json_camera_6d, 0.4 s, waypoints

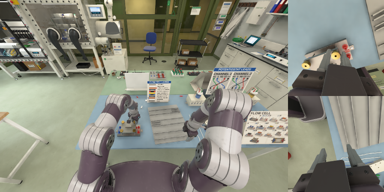R 311 287 706, 0 72 69, -1 -69 72, 64. L -84 233 875, 0 72 69, 84 37 -39, 33. Base. Camera 868, 0 -72 -69
{"right": {"position": [0.311, 0.287, 0.706], "rotation": [-1.000, 0.010, -0.008, -0.013, -0.695, 0.719], "gripper": 0.064}, "left": {"position": [-0.084, 0.233, 0.875], "rotation": [0.537, -0.585, 0.607, 0.843, 0.374, -0.386], "gripper": 0.033}, "base": [0.000, 0.000, 0.000]}

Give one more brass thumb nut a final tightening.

{"right": {"position": [0.311, 0.287, 0.706], "rotation": [-1.000, 0.006, -0.011, -0.012, -0.695, 0.719], "gripper": 0.064}, "left": {"position": [-0.083, 0.233, 0.876], "rotation": [-0.333, -0.652, 0.681, 0.943, -0.232, 0.239], "gripper": 0.033}, "base": [0.000, 0.000, 0.000]}
